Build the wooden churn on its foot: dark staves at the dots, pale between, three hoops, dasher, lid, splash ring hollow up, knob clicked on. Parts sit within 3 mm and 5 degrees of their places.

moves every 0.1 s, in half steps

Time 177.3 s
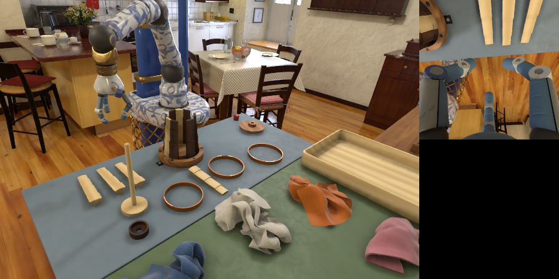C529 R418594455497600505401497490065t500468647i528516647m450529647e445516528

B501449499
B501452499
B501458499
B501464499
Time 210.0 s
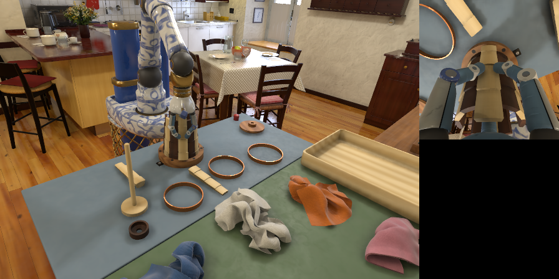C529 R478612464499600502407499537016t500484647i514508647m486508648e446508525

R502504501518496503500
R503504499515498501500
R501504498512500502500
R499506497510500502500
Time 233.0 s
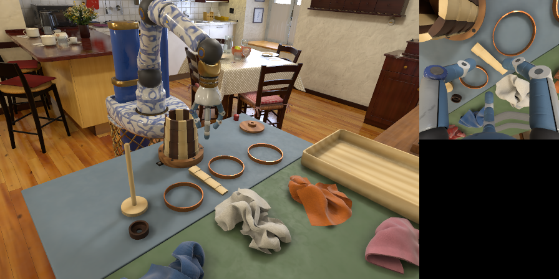C529 R501602453500600502589501454065t500468646i528516646m450529647e449516511

R527572427493436497500
R529574428493436497500
R528574425493436497500
R526574431494440498500
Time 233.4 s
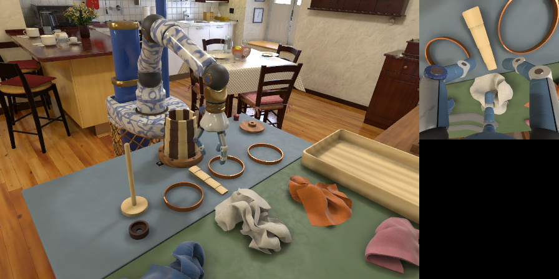C529 R507617437502600498600498500065t500468646i528516646m450529647e453529496

R520580448494456498500
R513582466494472498500
R506568485496486499500
R501550496498494499500
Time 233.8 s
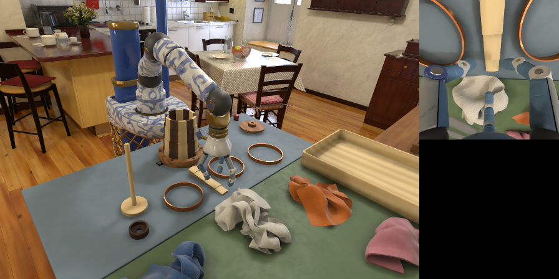C529 R510633429503600497597498523065t500468646i528516646m450529647e456541488

R500528500
hold
hold
hold
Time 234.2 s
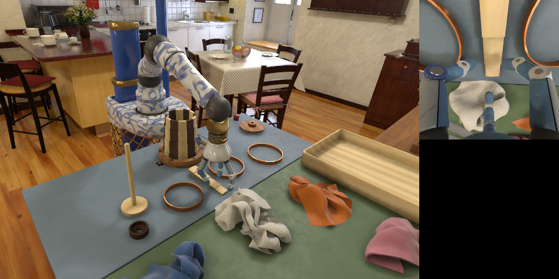C529 R510636429503600496597498524065t500468646i528516646m450529647e456542487

R507514503
R512528507500498500500
R509532505
R504528501e497516490
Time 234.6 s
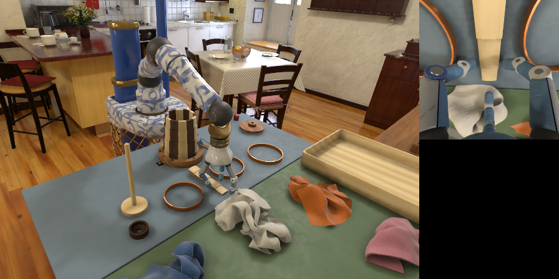C529 R511641430503600496597498525065t500468646i528516646m450529647e458545486

R502516501e496512492
R500506500
hold
hold
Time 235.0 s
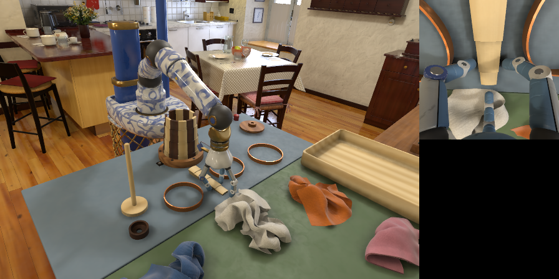C529 R512643430503600496597498525065t500468646i528516646m450529647e457546485

Rt500504500i497498500
Rt500507500i494496500
hold
Rt500504500
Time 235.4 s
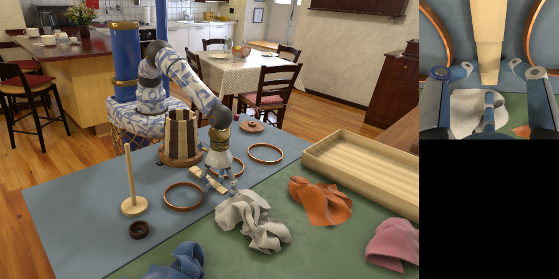C529 R512643430503600496597498525057t500474647i523513647m450529647e457546485

Rt500502500i497498500
Rt500503500i496497500
Rt500504500i495496500
Rt500505500i494496499
Rt500506499i494495498
Rt500506498i494494496
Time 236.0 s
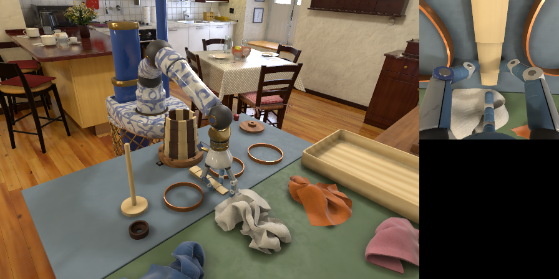C529 R511643430503600496597498525055t500476648i521514648m450529647e457546485

Rt500505497i495493495
hold
R500498500
R500488500502500501500
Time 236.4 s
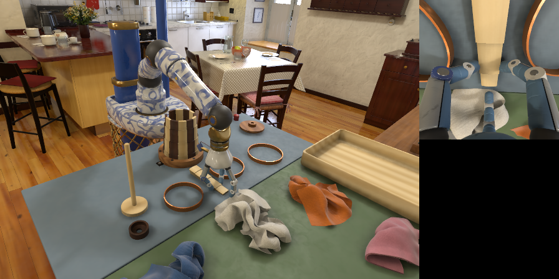C529 R512643430503600496597498525055t500476646i521513646m450529647e457546485

R500476500504498501500
R501464498506498507500
R503456497511500511500
R503452499516500515500
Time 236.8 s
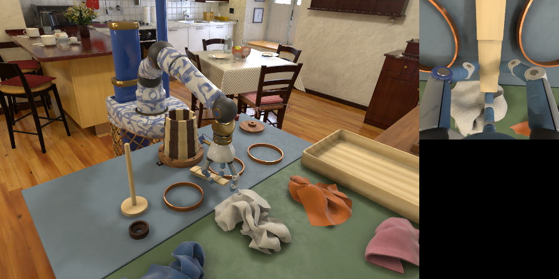C529 R512635430498600503597501526055t500476646i521513645m450529647e459547486

R499452504519500518500
R492454510520500520500
R489458513520500520500
R483464517517500517500
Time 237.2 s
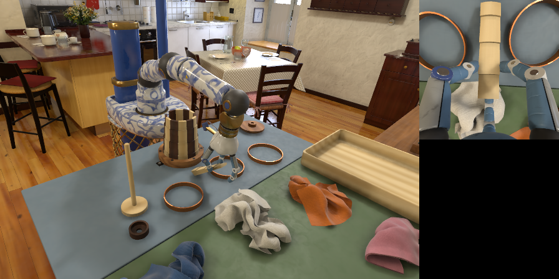C529 R510625432484597517596511527054t500476646i520512645m450529647e467556485

R480472520512500513500
R480476520502500505500
R482480519495500496500
R480484520489500489500
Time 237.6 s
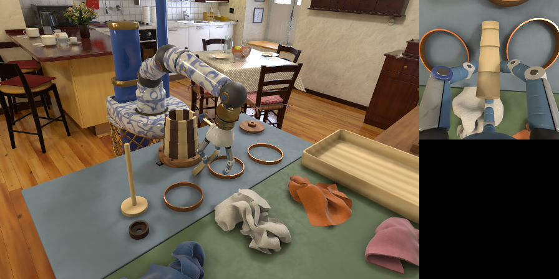C529 R506621436482597518596513527054t500476646i520512645m450529647e465550486

R480484520484500485500
R476482523481500482500
R476482525480500480500
R475482527479500477500
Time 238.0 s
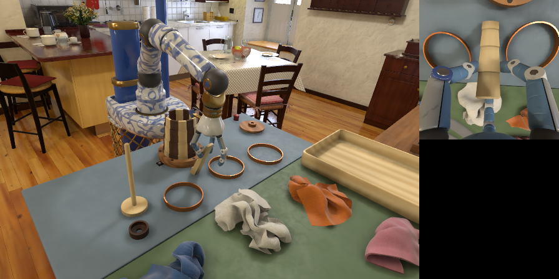C529 R501617441497600502597502526054t500476646i520512645m450529647e451531494

R475482527477500476500
R485484516480500480500
R500486500485500484500
R515492482488500487500
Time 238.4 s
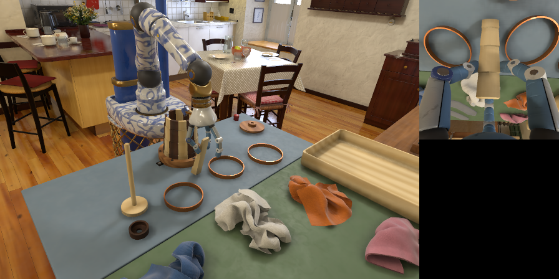C529 R500614442511599488596492526054t500476646i520512645m450529647e442519505

R524496475488500487500
R525496473488500487500
R521498478488500487500
R508504490488500487500
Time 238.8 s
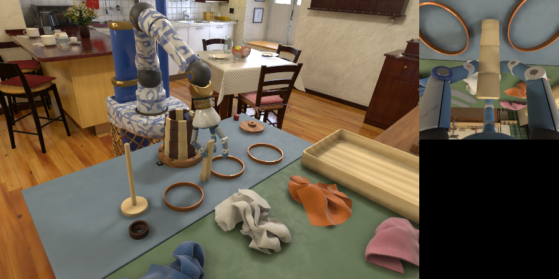C529 R505614437521596480595485527054t500476646i520512645m450529647e442519504

R494506504487500489500
R492504510490500492500
hold
hold
